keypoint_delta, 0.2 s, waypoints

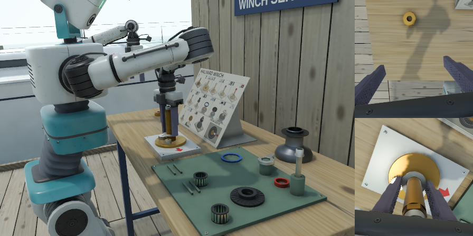R -49 373 1083, 0 100 0, 64 0 -77, 53. L -226 211 1511, 0 100 0, 51 0 -86, 128. Base. Camera 429, -1 28 96, 100 5 0

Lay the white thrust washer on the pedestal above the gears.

R500507500506500493494500507 L500500500 B500500500
